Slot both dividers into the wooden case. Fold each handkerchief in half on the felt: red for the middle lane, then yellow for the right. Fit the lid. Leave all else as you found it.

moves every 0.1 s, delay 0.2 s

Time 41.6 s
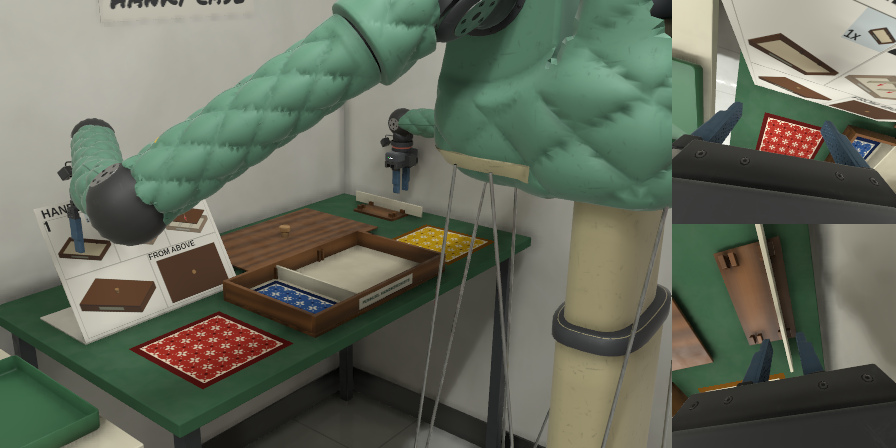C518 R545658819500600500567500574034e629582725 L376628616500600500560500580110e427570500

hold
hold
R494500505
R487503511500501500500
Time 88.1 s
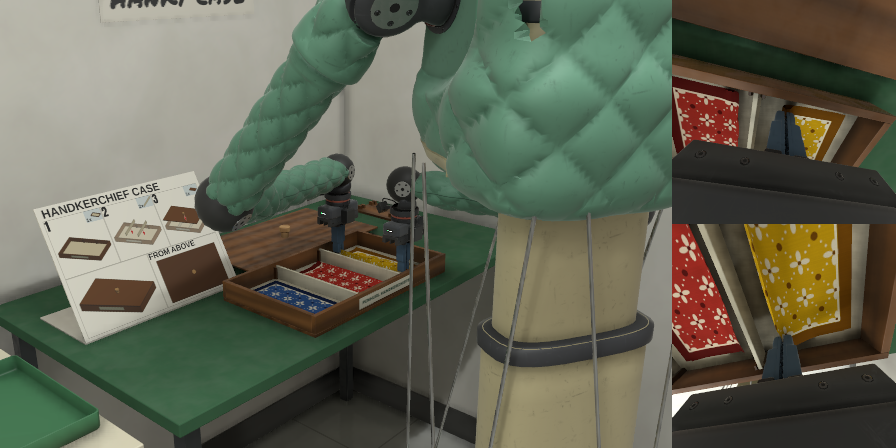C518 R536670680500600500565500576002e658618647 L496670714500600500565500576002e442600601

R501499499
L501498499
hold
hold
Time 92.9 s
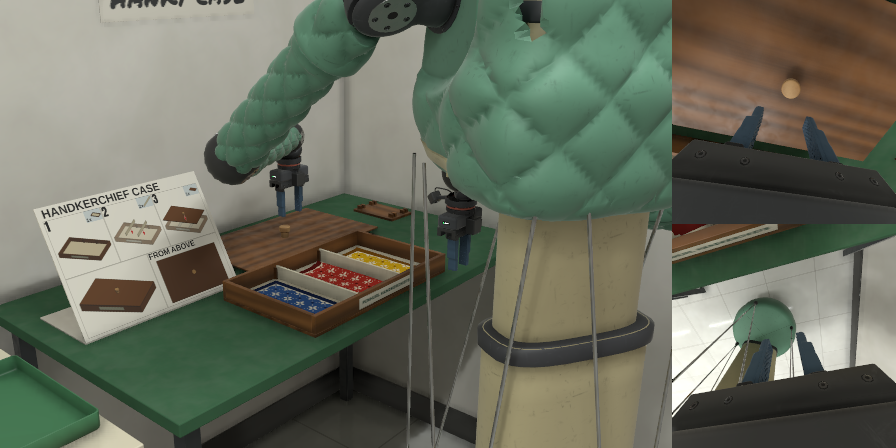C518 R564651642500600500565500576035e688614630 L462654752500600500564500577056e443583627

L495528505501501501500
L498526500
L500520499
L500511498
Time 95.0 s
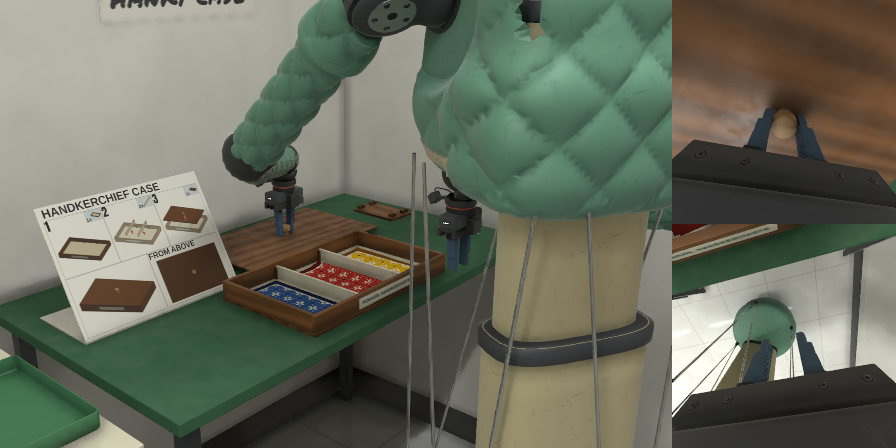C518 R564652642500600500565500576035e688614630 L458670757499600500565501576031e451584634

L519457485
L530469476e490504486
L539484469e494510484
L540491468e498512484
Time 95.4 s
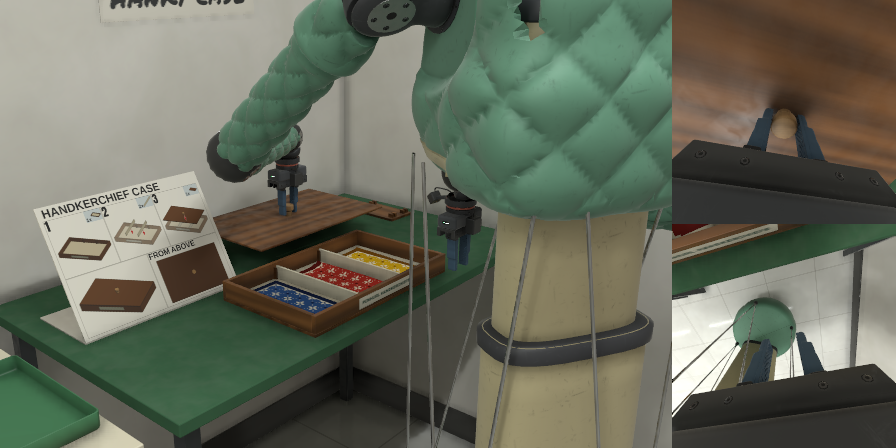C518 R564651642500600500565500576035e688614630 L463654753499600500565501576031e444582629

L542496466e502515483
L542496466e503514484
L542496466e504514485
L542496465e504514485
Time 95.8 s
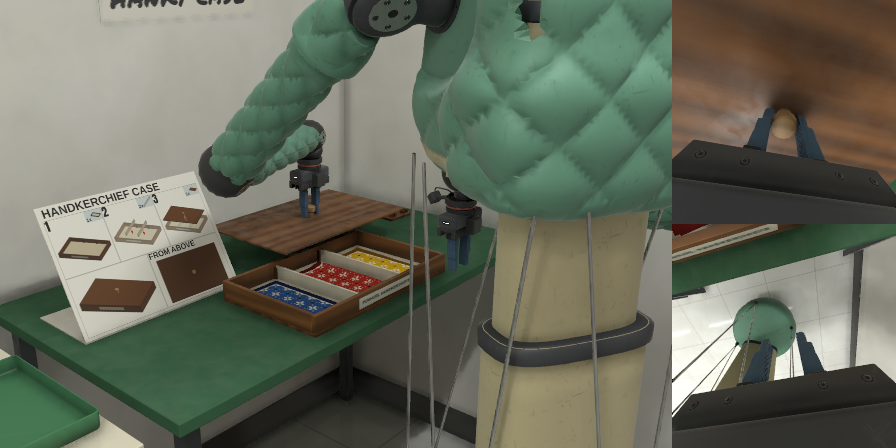C518 R564651642500600500565500576035e688614630 L479652740499600500565501576031e441588620

L540495462e503513484
L536496460e502512482
L531497456e499512478
L525498453e496511475
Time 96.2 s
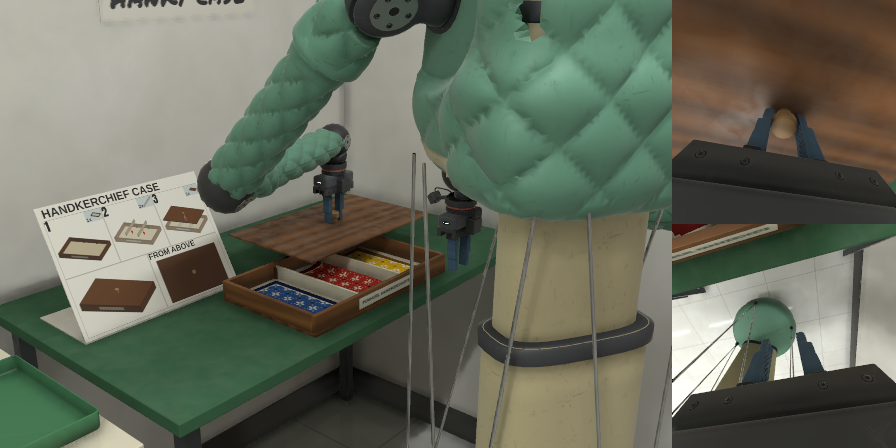C518 R564651642500600500565500576035e688614630 L493652727499600500565500576031e442594612

L516498449e491509470
L508498448e487506467
L500499447e483503464
L493499448e481500462
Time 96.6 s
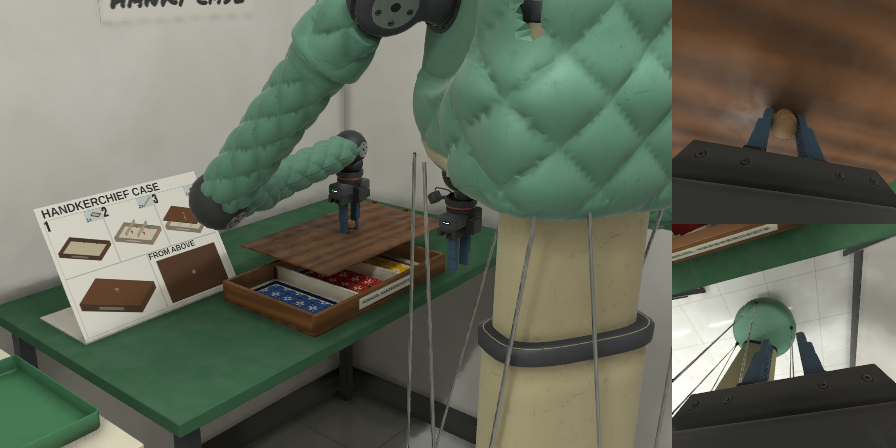C518 R564651642500600500565500576035e688614630 L504652706499600500565500576031e439599600

L487499449e478497461
L484500452e478494462
L485500460e481493468
L488498471e486493477
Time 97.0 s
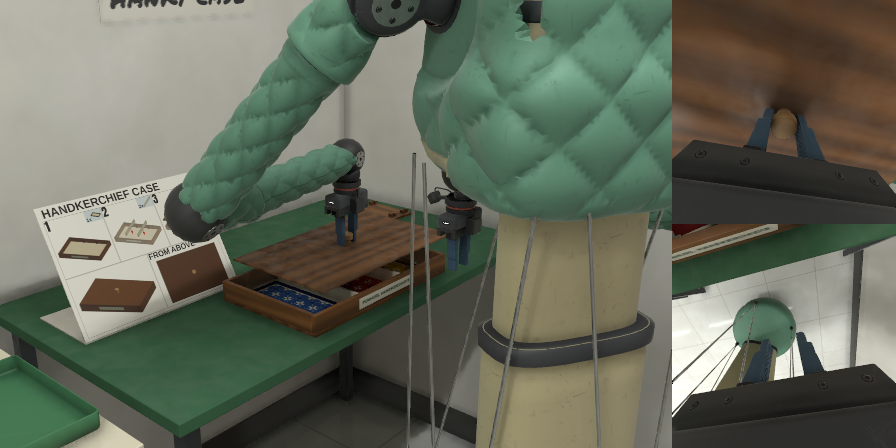C518 R564651642500600500565500576035e688614630 L501654685500600500566500576031e431599583

L495497485e494496491
Le498499499
hold
L501496500
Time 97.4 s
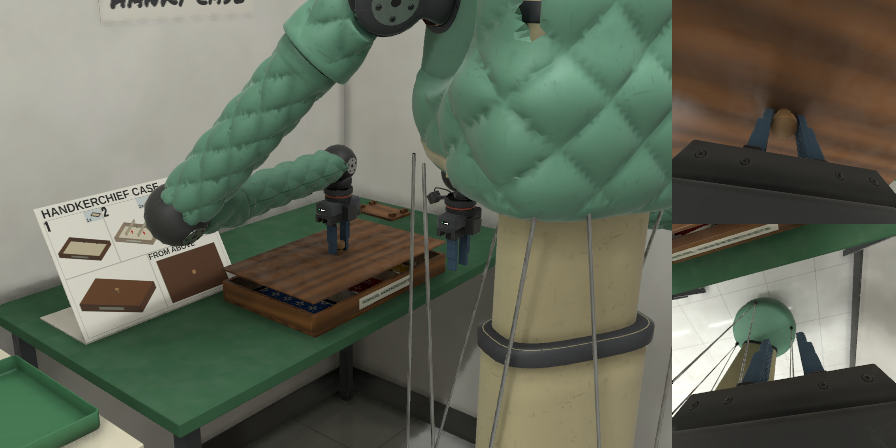C518 R564651642501600500565500576035e688614630 L497654675500600500566500575031e425597572

L501497499
L500503499
L500510499500499499500
L500511499
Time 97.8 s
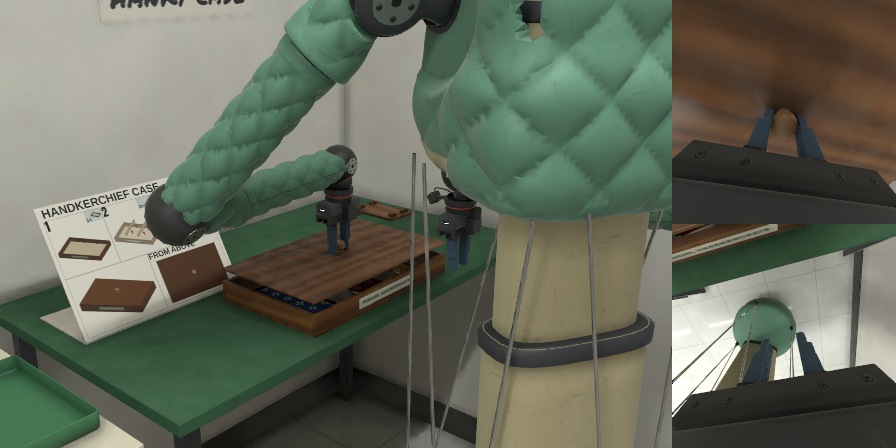C518 R564651642500600500565500576035e688614630 L497655675500600500566500575031e425597572

L501508499
L501505500
L501503500
L501501500
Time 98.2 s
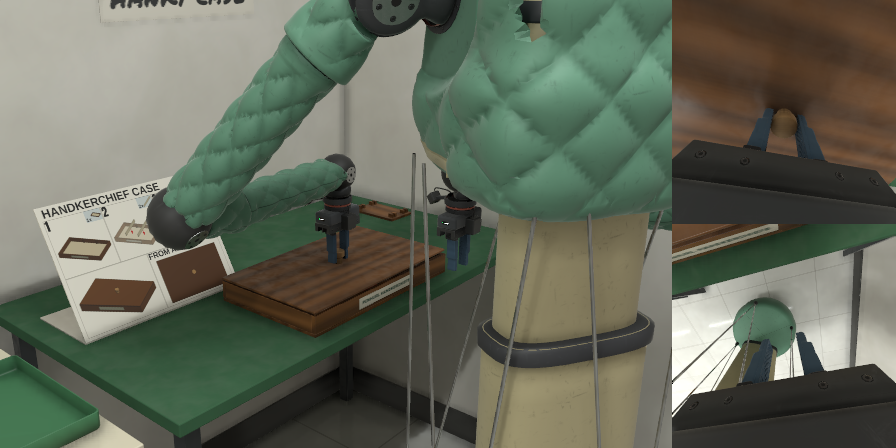C518 R564651642501600500565500576035e688614630 L497660675500600500565500576031e427598570

hold
hold
L501501500501500500525
hold
hold
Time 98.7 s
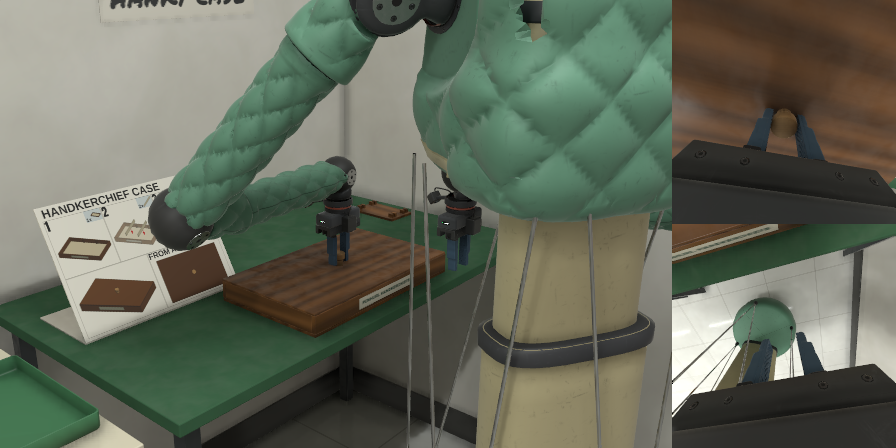C518 R564651642500600500565500576035e688614630 L497661675500600500565500576031e427599571

hold
hold
hold
L500493498
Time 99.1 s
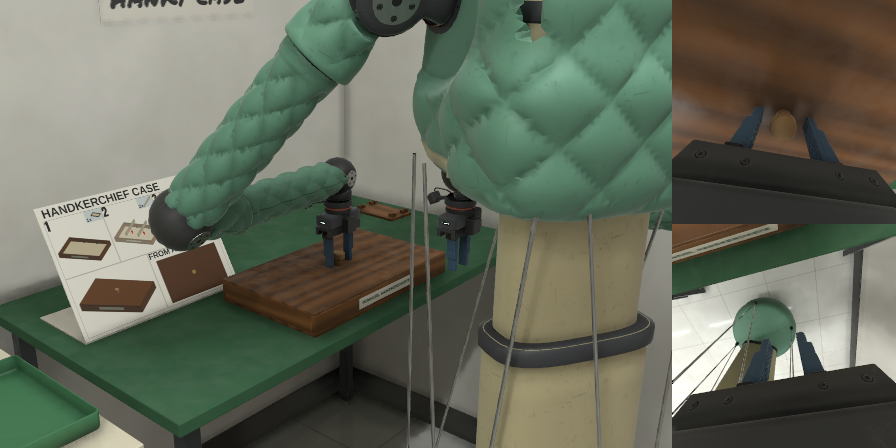C518 R564652642501600500565500576035e688614630 L497662675500600500565500576056e427599571

L500484498
L502473498500500500505
L504465497e494492509
L508459494500500500520
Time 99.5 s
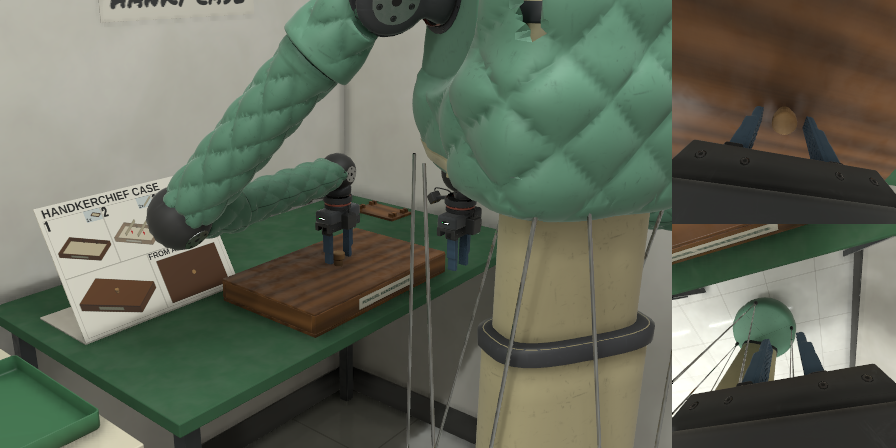C518 R564651642500600500565500576035e688614630 L497658675500600500565499576056e426598570

L512458489
L516458486500500500519
L517460484
L516466486499500501509
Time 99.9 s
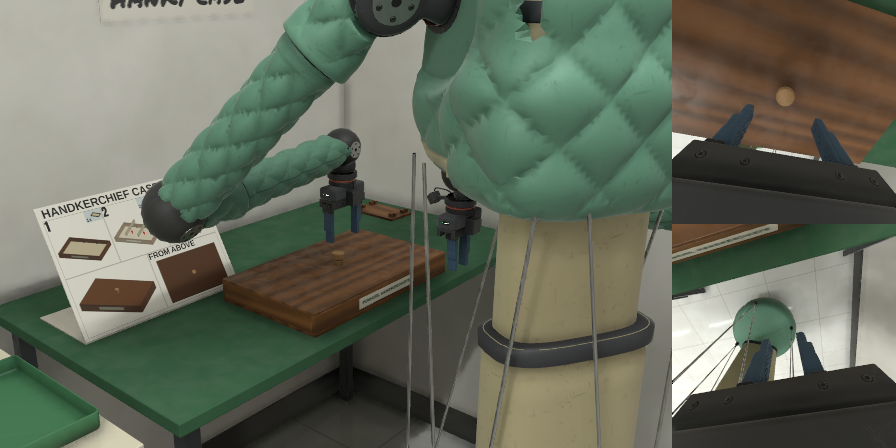C518 R564652642501600500565500576035e688614630 L500642672501600501565499576091e424595572

L513474489
L508484494
L503493497
hold
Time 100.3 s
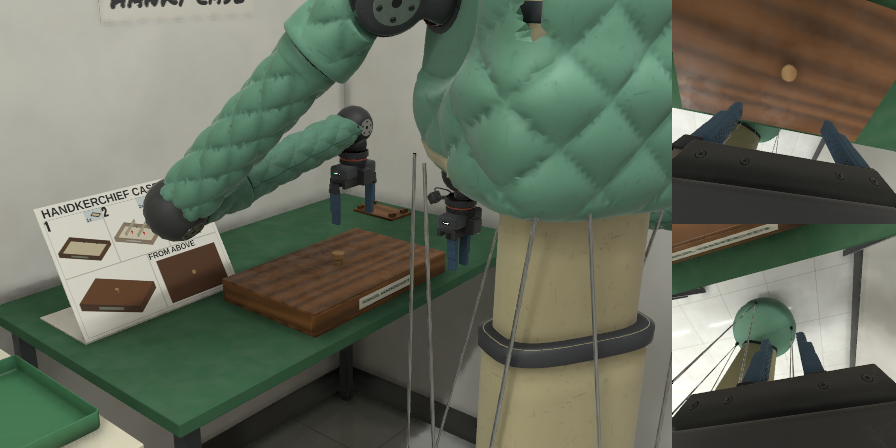C518 R564651642500600500565500576035e688614630 L506630667500600500565500576110e424595574

hold
hold
hold
hold
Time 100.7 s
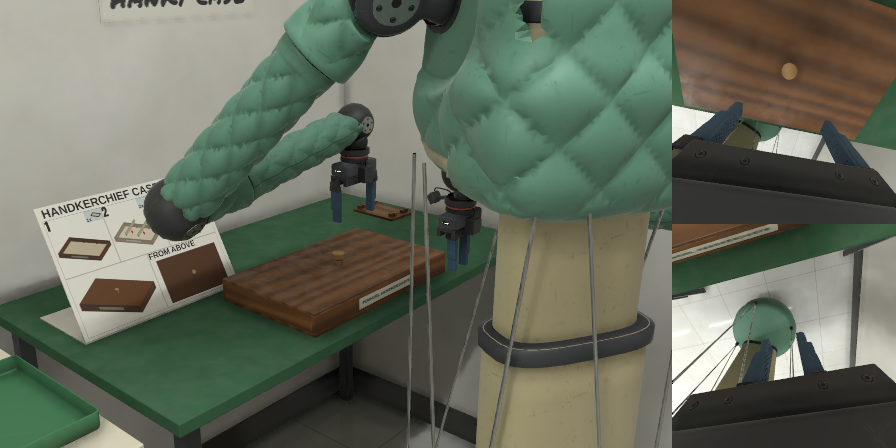C518 R564651642500600500565500576035e688614630 L506629667500600500565500576110e424595574

L501498499
hold
hold
L501499499
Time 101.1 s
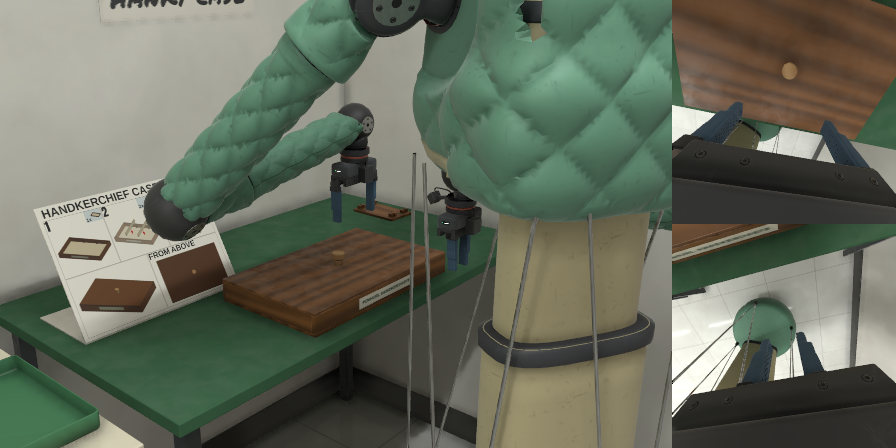C518 R564651642500600500565500576035e688614630 L506629667500600500565500576110e424595574

done
